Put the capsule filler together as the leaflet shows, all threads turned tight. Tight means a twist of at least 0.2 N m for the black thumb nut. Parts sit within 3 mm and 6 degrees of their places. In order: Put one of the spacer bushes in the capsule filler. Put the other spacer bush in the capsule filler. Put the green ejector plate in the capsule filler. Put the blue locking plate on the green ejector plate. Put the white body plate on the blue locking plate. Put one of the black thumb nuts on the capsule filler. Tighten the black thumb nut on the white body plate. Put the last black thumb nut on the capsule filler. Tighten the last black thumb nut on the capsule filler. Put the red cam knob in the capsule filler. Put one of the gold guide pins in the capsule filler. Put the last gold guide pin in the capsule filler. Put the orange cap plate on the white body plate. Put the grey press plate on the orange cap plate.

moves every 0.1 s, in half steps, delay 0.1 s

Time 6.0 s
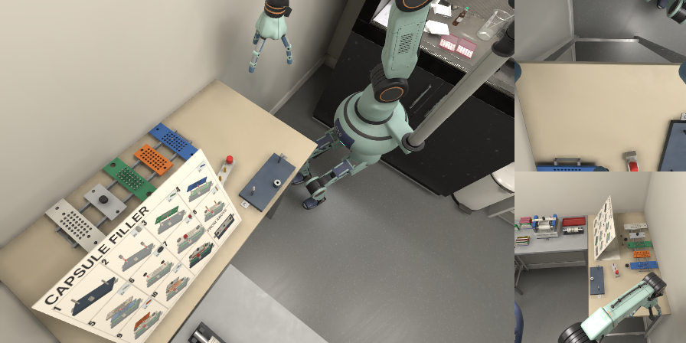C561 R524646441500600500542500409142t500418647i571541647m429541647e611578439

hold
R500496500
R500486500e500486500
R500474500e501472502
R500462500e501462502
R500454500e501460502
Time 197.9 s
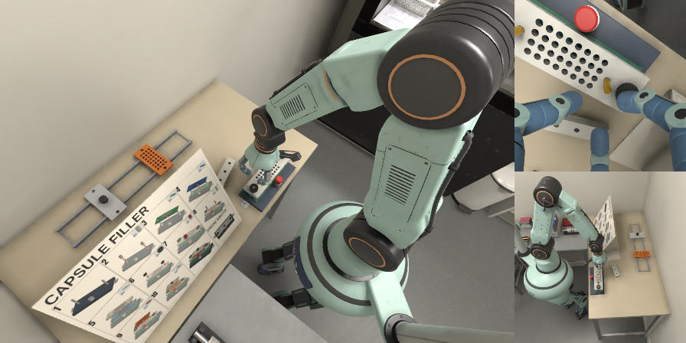C561 R518672345499600500446499416046t500468646i527515647m474515647e551538306

R416504557500468500500
R412510560502464501500
R410510558502462501500
R411512554502462501500m499501500
R408514552502462501500
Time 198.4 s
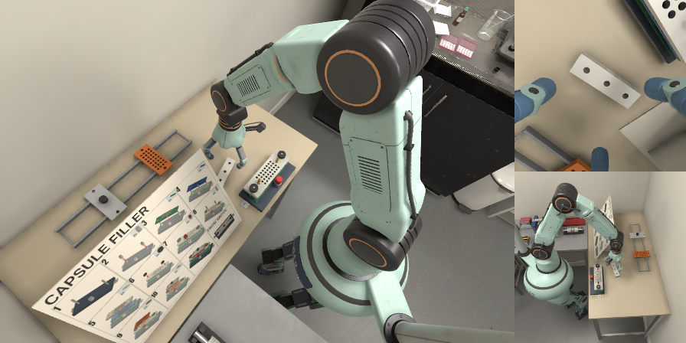C561 R495673360500600499476499403087t500449646i545526646m456525647e538547316

R407514543500460503500
R402514535500460503500
R399516523502462501500
R396516513502462501500
R397516499502464501500
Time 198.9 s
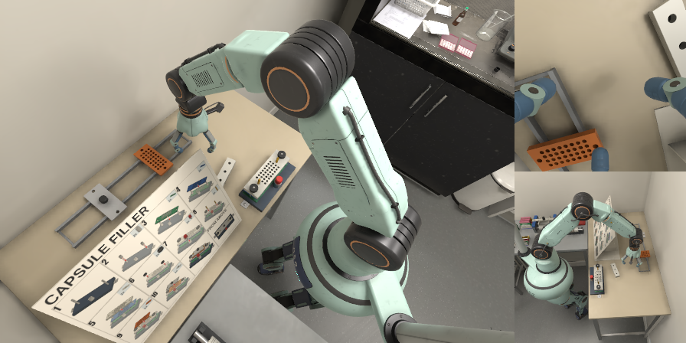C561 R469677370500600499513499401087t500448646i545526646m455526647e523561325

R398518487502466501500
R400522481500470503500
R407524479500476503500
R432528485502486501500
R458528489
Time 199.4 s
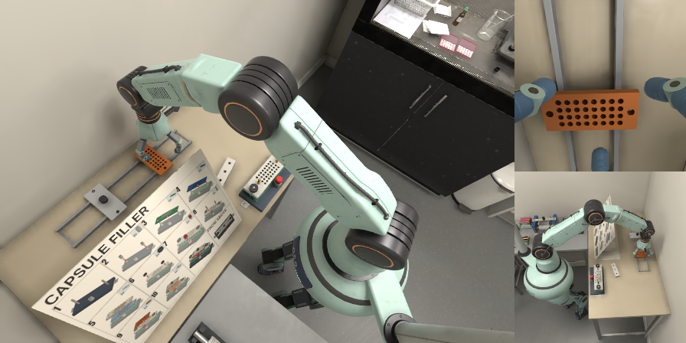C561 R442682366500600500540500408087t500448646i545526646m455526647e508578326

R479518495
hold
hold
hold
R503516500
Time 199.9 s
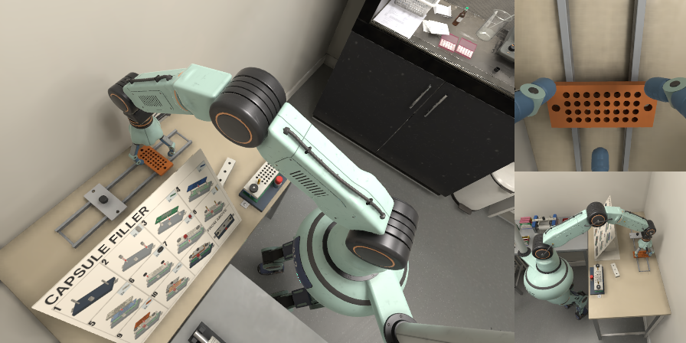C561 R438685365500600500540500408087t500448646i545526646m455526647e505584326

R504530498
R504536498
R500534500
R500522500
hold
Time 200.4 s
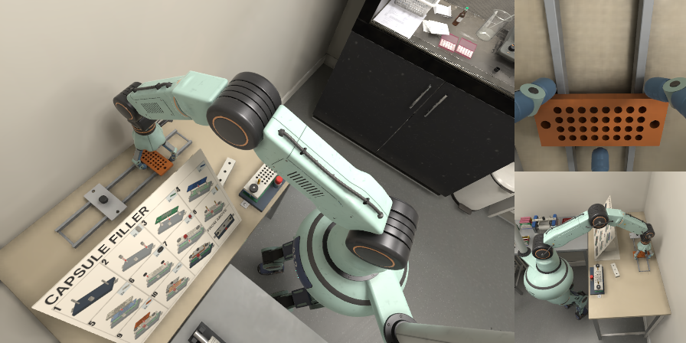C561 R439693365500600500540500408087t500448646i545526646m455526647e503587326

hold
hold
Rt500506500i495497500m505497500
Rt500512500i489494500m510494500
Rt500512500m510494500
Rt500502500i497498500m503498500
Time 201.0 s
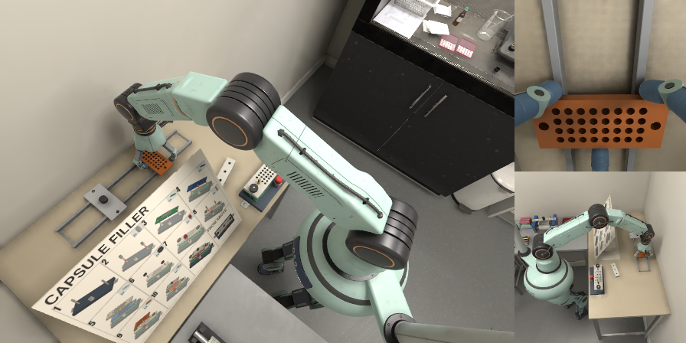C561 R439693365500600500540500408075t500456646i540523647m460523647e503587327

Rt500502500i493497499m508496499
Rt500505499i489495498m513493497
R500498500i489496498
R500494500t500509498i487495497m515492497
R502486501i488497498
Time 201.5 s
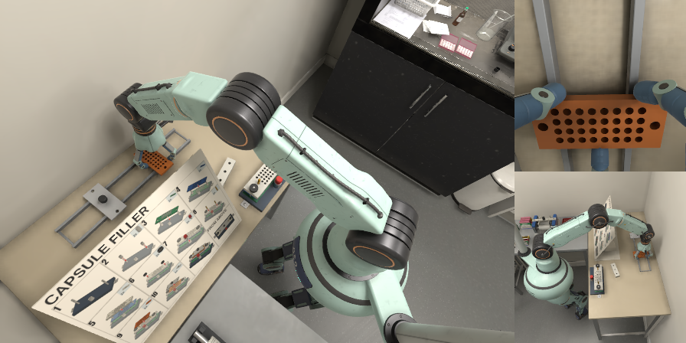C561 R439693365500600500540500408071t500458646i537519646m460523646e503587327

R512474504500504500500i489498498
R527462507498510499500i489500499m514491498
R555456513498524499500
R583458519500536500500m514491497
R599462520500544500500
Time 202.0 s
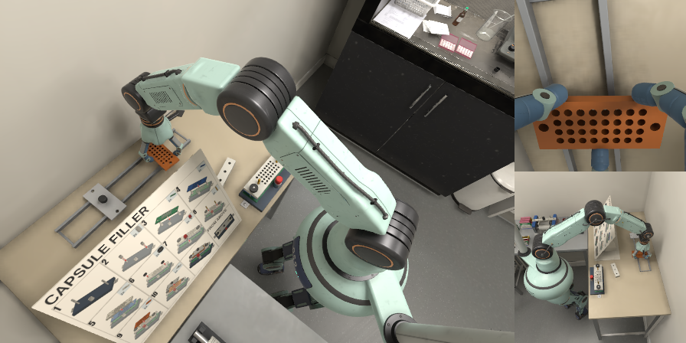C561 R448685367500600500528500404069t500459646i535519646m459523647e508579326

R603466518500550500500
R603470511498554499500
R606474501498556499500i490500498
R606478491500556497500
R605478482500556497500
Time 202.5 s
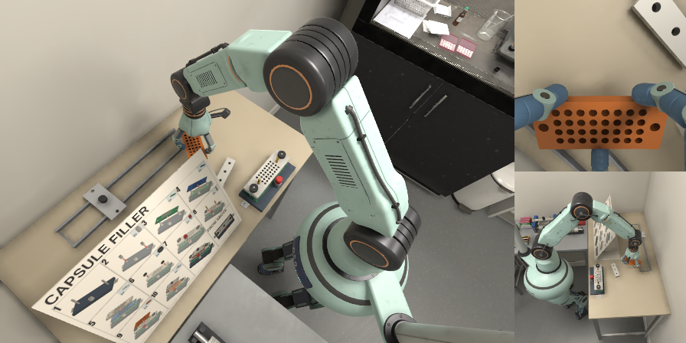C561 R476676370499600500479500402069t500459646i535520646m459523647e524560325

R603480474498558499500i491495498
R602484468498558499500
R602486465500556497500
R602486463500554497500
R601486460498552499500t500507499i490499498
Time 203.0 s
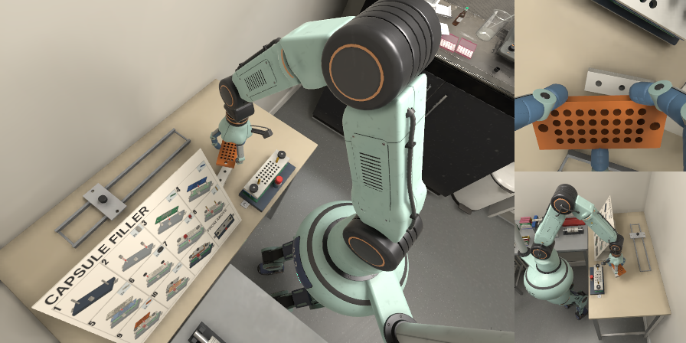C561 R504672362499600500432499427067t500460646i535517646m460523647e540546318

R599488459498548499500
R598494460500542497500
R592502463500536497500i490500498
R567516472498520499500
R539528484498506499500
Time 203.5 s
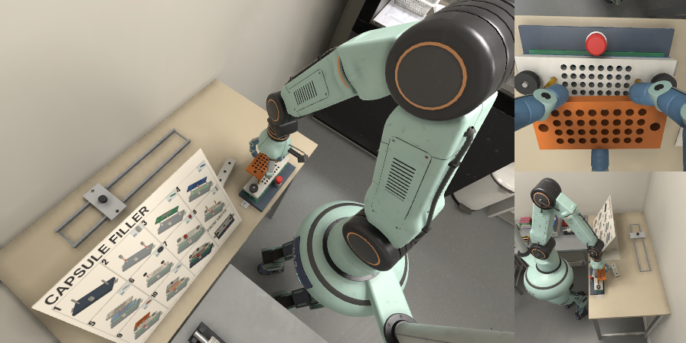C561 R530671351499600500409499459067t500460646i534517646m460523647e554538308

R516522495
R504508498501500498500i490501498m514490497
hold
hold
hold
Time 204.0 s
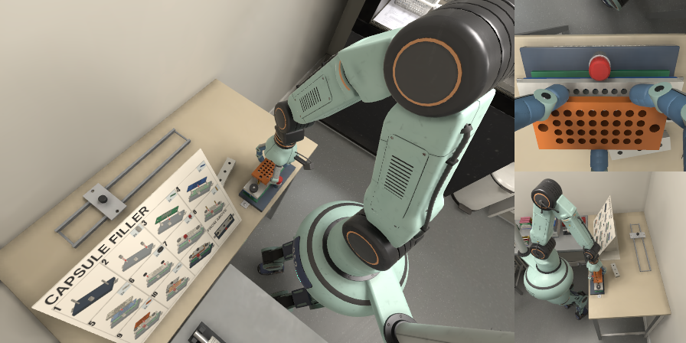C561 R534675350500600500408500460067t500460646i533518646m458523647e554538309

R500504500i492497499m516492498
R498506499502500501500
R500508497
R498506499
R499504502
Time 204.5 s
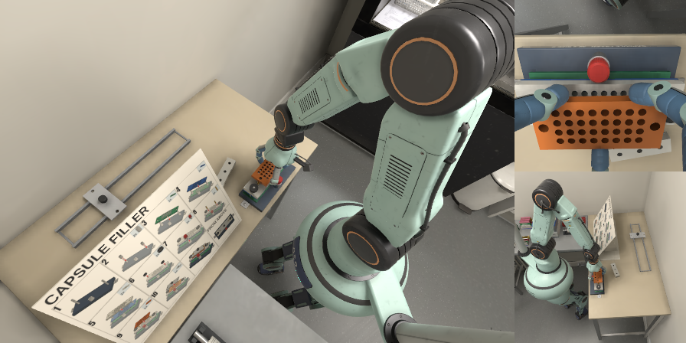C561 R534676349499600501408500460067t500460646i534517646m459523647e554538310

R498502503
R500502503
R503502500i490499498m514490497
R504500498
R502500497
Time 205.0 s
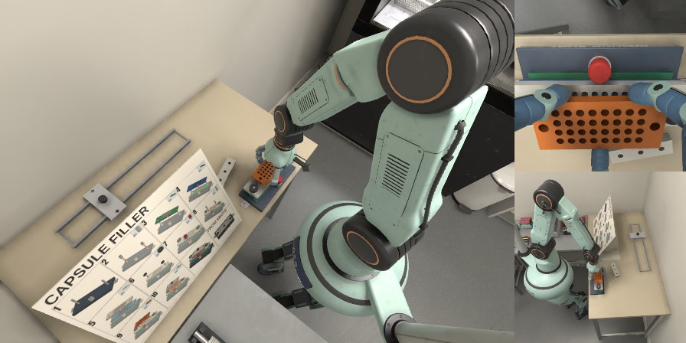C561 R534677350499600501408499460067t500460646i534517646m459523647e553539311

R498502496
R496502499
R496502502
R498502503
R502506501
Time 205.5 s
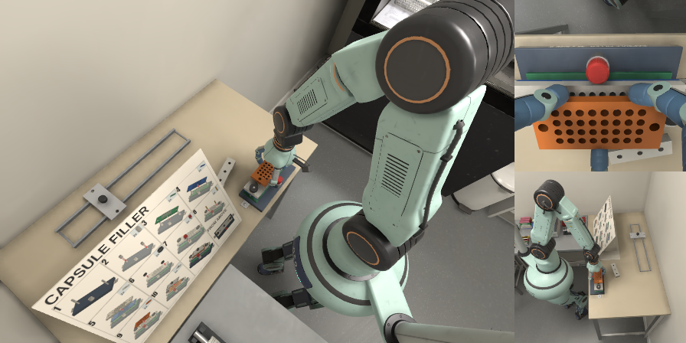C561 R533677349499600501408500460067t500460646i534517646m459523647e553539311

R503508500
R501510498i491500498
R500510500
R500510500
R500510500
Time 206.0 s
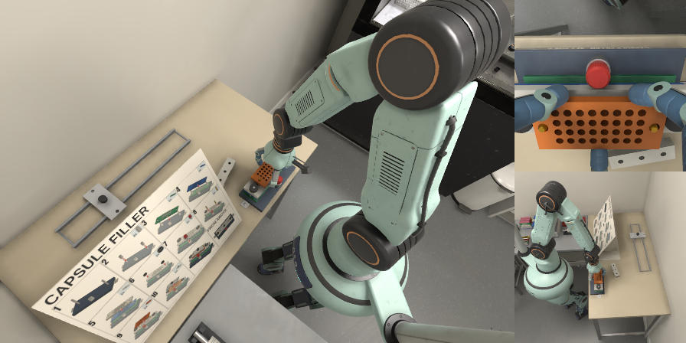C561 R533680350499600501408499460067t500460646i533517646m459523647e551540313

R501510498
R501510498
R500510500
R500510500
hold
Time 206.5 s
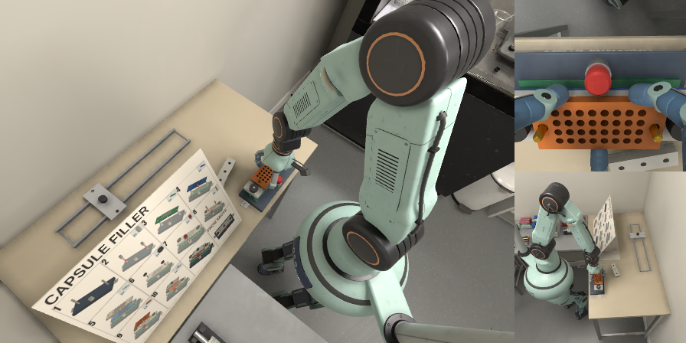C561 R533683349499600501408499460067t500460646i533517646m459523647e550541315

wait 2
Rt500505499i493500499m511492498
R500500500t500502500i498500500m504497500
R500498500t500499500i501501500m499501500
R500496500t500497500i503502500m498502500
R500488500t500495500i504503500m496502500
R500480500t500493500i508506500m497502500
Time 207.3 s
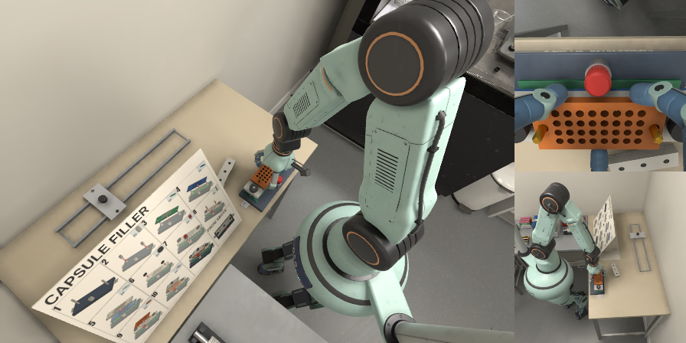C561 R533683349499600501408499460071t500459646i535518646m456524647e549541316

R500478500i506505500m499501499
R500480500t500497500m503499499
R499488502i501501500m505498499
Rm504499500
hold
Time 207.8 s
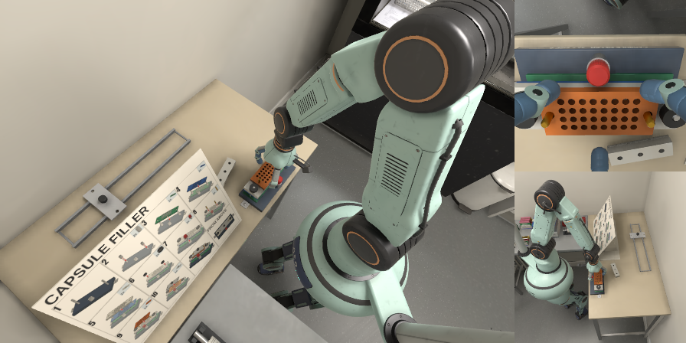C561 R533678349499600501408499460081t500452646i541523646m457524646e553539311

R500500500
R499496502t500506500i495497500m505497500
R489480509500506500500t500512500i489494500m510494500
R474462518500512500500t500512500m510494500
R448460534500518500500t500512500i490495500m510494500
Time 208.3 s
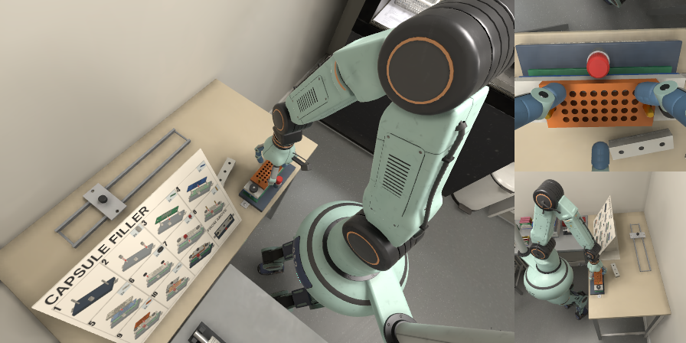C561 R532675351499600501407500463064t500460646i535520646m465521646e553539310

R422466549500524500500t500511500i490495500m510494500
R410476558499530502500t500502500i499499500m501499500
R405480562499532502500t500504499i494497499m505497499
R406482560500534500500t500504500i496498500m504498500
R406484558502534501500t500504500i496498500m504498500
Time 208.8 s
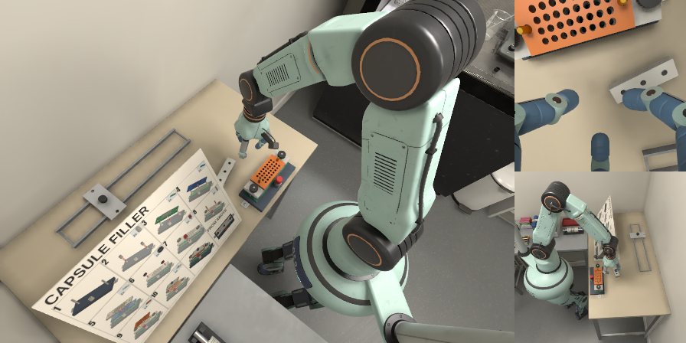C561 R510667365500600500401500487043t500471646i526515646m474515646e547542314

R404486554500536503500t500502501i497498501m503498501
R400488546499536502500t500502499i496498499m504498499
R395492532499536502500t500499500i501500500m500499500
R389496516502538501500t500500501i500500501m500499500
R391502497502538501500t500500501i501500501m499500501
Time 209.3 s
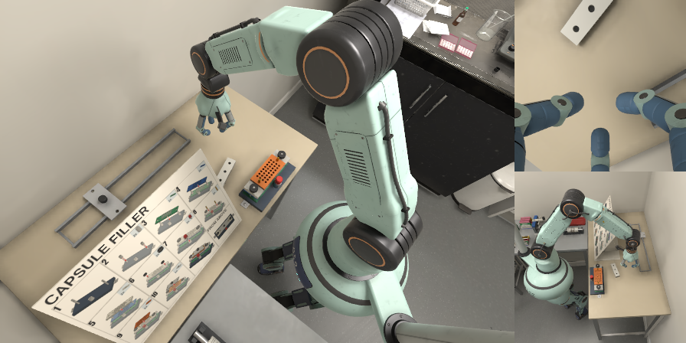C561 R483663377500600500402500521035t500474646i522513646m478512646e534552324

R390506481500538503500
R394510465500538503500
R399514451499538502500
R406516442499538502500
R411520435500538503500
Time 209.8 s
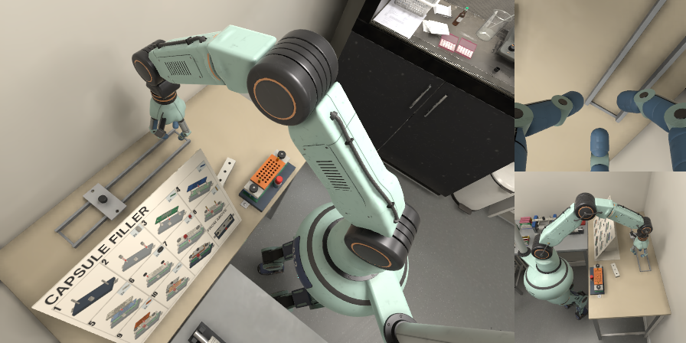C561 R454666369500600500416500555035t500475647i522513647m477512647e519564324

R419522428500536503500
R422522423499536502500
R422522421499534502500
R423524422499532502500
R425524420499532502500
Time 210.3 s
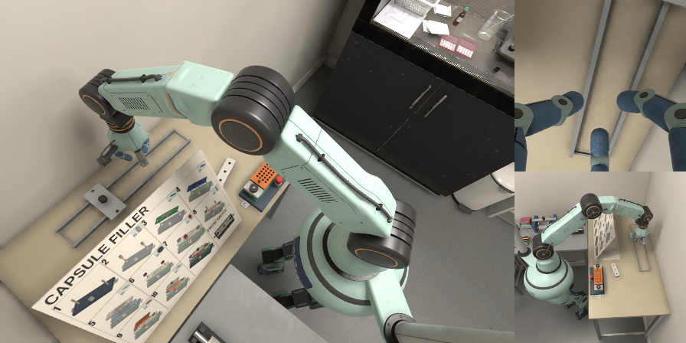C561 R431671348500600500439500579035t500475647i522513647m477512647e506575317

R425524420499530502500
R425526423500524500500
R429528428500518500500
R445534443499510502500
R466534462499504502500
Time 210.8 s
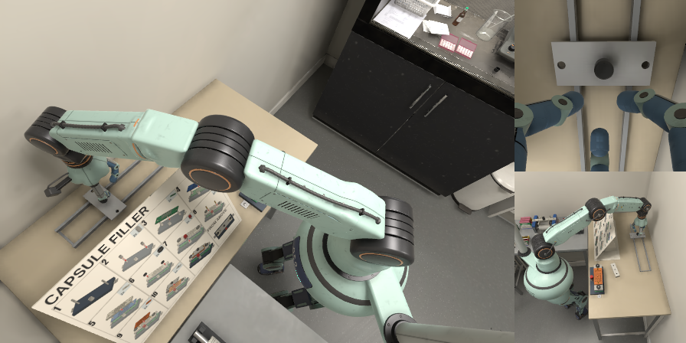C561 R412678328500600500459500591035t500475647i522513647m477512647e494593308

R483520483
R494506495
hold
hold
R500508503
R500516503500498500500
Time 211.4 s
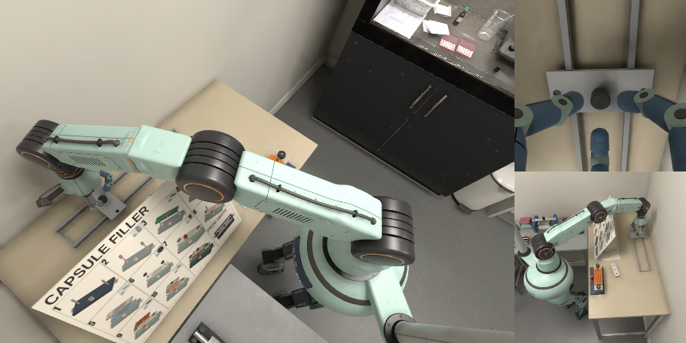C561 R408682324500600500459500591035t500475647i522513647m477512647e491601306

R502526501
R502532501500498500500
R502530501
R500520500
R500510500
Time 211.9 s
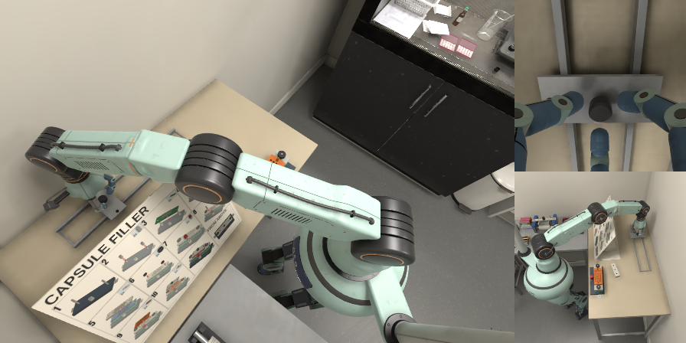C561 R409689325500600500458500591035t500475647i522513647m477512647e490604306

hold
hold
hold
Rt500506500i495497500m505498500
hold
Rt500506500i495497500m505497500
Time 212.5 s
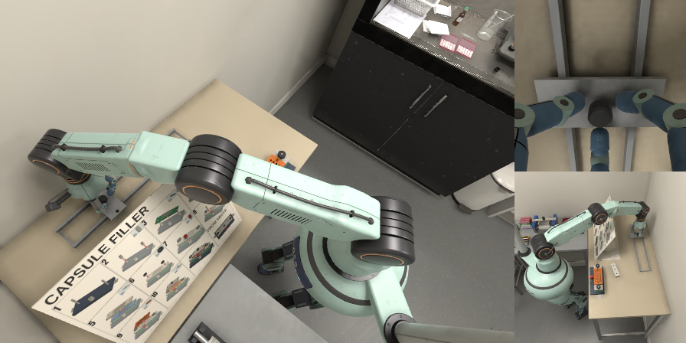C561 R409690325500600500458500591030t500478647i520511647m479512647e490604306

Rt500506500i495497500m505497500
Rt500506500i495497500m505497500
Rt500506500i495497500m505497500
Rt500502499i497499499m502499499
Rt500506497i492496496m507496496
Rt500510495i487492493m512493493
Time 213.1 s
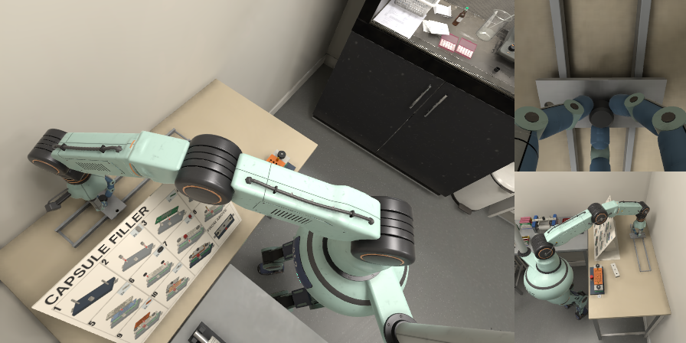C561 R409690325500600500458500591018t500484648i515509648m484509648e490604306

Rt500512494i485491491m515491491
R500496500
R500490500
R506480505500498500500m514492492
R519468514500494500500
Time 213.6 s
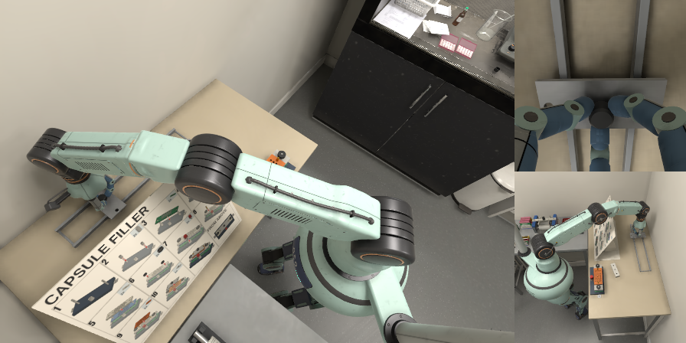C561 R409689325500600500458500591016t500485647i514508647m485508647e490604306

R541464532500486500500
R565472553500478500500
R583480566500470500500
R588486569500466500500
R588488569500466500500
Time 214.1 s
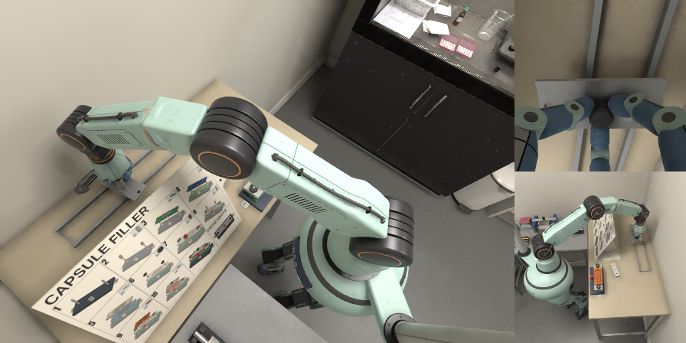C561 R424682337499600500441500581016t500485647i514508647m485508647e498585311

R588488569501464498500
R590488570501462498500
R588490569500460497500
R591490569500458497500
R590490563501458498500
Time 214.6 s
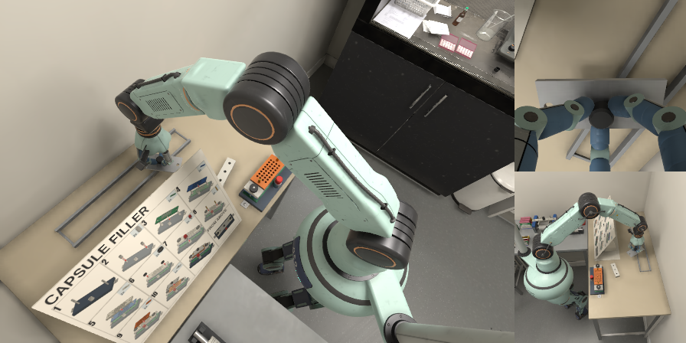C561 R449679356500600499416500555016t500485647i514508647m485508647e510570319

R595488557500458500500
R598486552500458500500
R601484544501458498500
R606484535501458498500
R606482521501460498500
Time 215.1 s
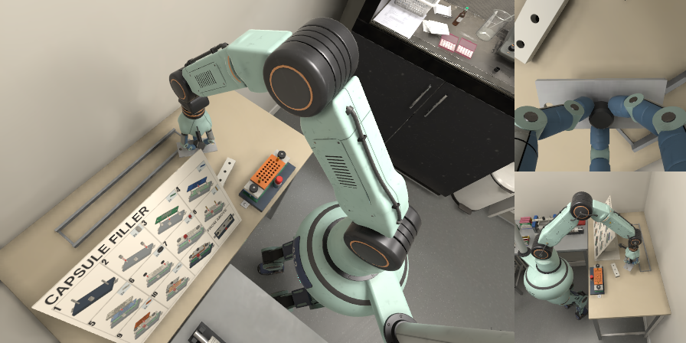C561 R476676370499600499402499518016t500485647i514508647m485508647e524560325

R610480506501460498500
R608480487501460498500
R606480471501462498500
R601478457500464497500i486491492m515493493
R596478446500466497500
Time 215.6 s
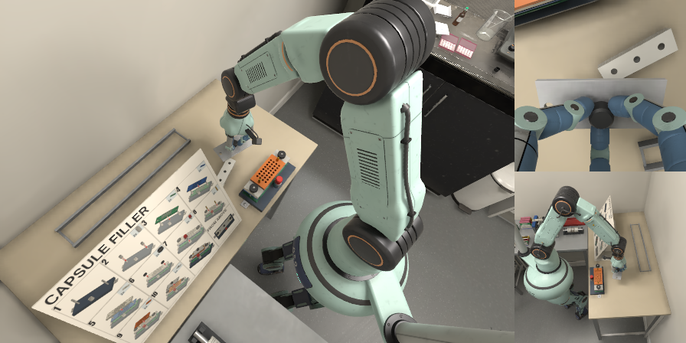C561 R505671368499600500402499482016t500485647i514508647m485508647e540547321

R594482442501470498500
R594486440498474499500
R579500449498482499500
R553520465
R529526481500498497500
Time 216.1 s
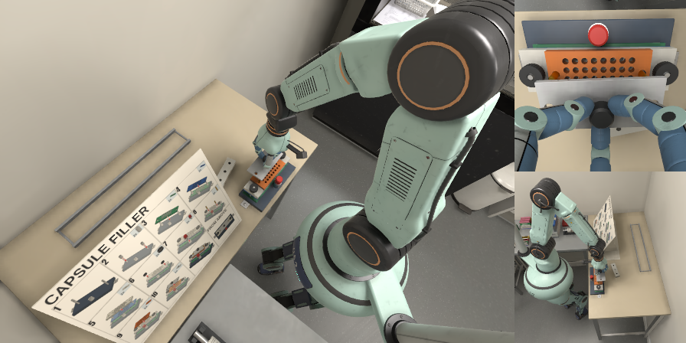C561 R529669353499600500408499460016t500485647i515508647m486509647e555538308

R510514493
hold
hold
hold
R500500503500502500500
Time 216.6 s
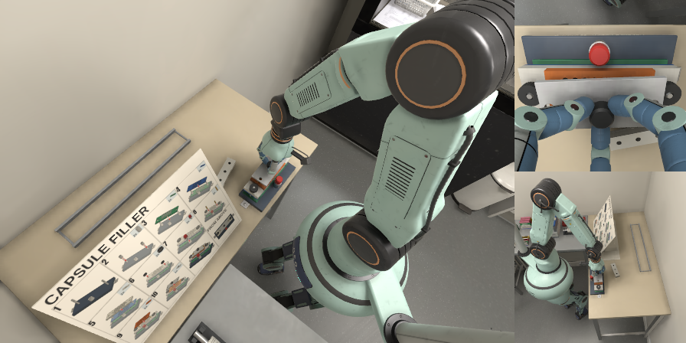C561 R531672352500600500409500459016t500485647i515508647m486509647e554538308

R502504504499506502500
R503506502
R502506501
R497504500
R497502500
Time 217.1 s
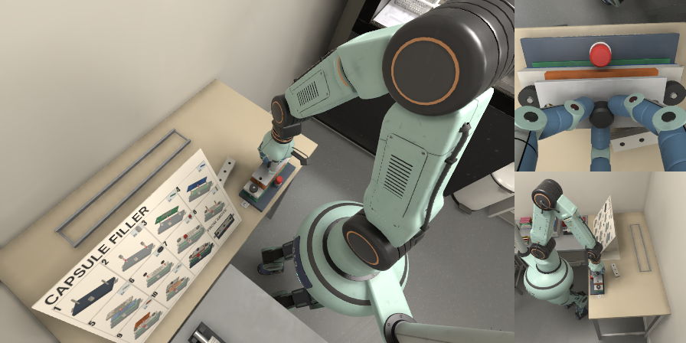C561 R531673352499600499408499462016t500485647i515508647m486509647e554538310

R499502502
R503502502m514492492
hold
R502500497
R499502494
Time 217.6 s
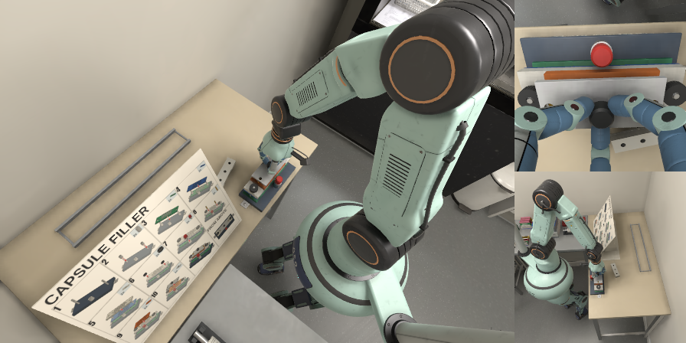C561 R531674352499600499408499462016t500485647i515508647m486508647e554539310

hold
R497502500
R498502503
R499502502
R502506501
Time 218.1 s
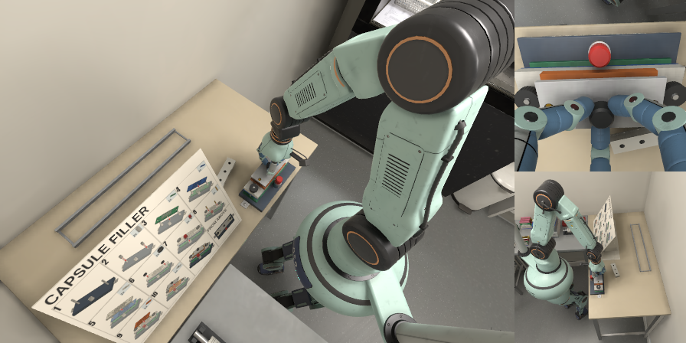C561 R531674352499600499408499462016t500485647i515508647m486508647e553539311

R503508500i485492491
R501510498
R500510500
R500510500
R500506500
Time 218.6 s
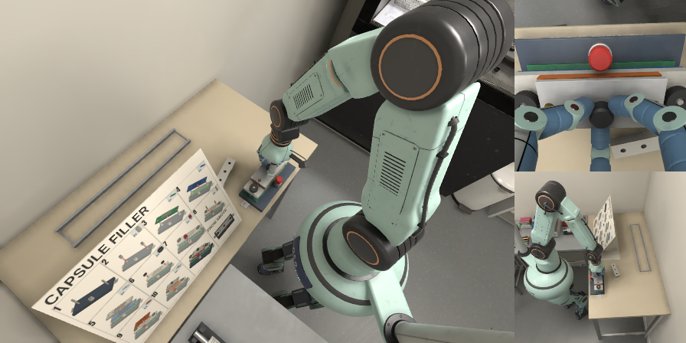C561 R531677352499600499408499462016t500485647i515508647m486508647e552540313

hold
hold
Rt500508496i488494494m510493494
Rt500503499i496498498m504498498
R500498500t500499500i501500500m499501500
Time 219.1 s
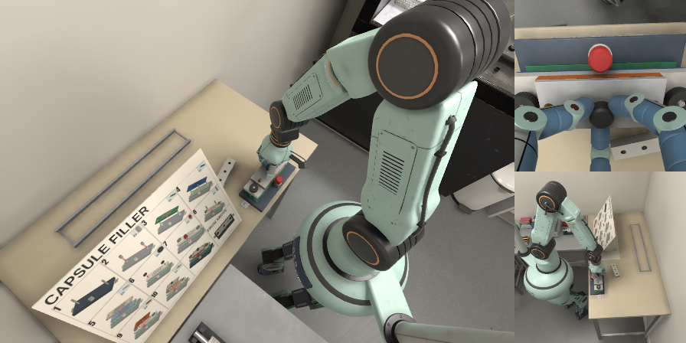C561 R531677352499600499408499462016t500485647i515508647m485508647e551540313

R500494500t500497500i503501500m498502500
R500482500t500495500i504502500m496502500
R500468500t500482499i514508499m486508499
R500446500t500480500i516510500m483509500
R500426500m487507500
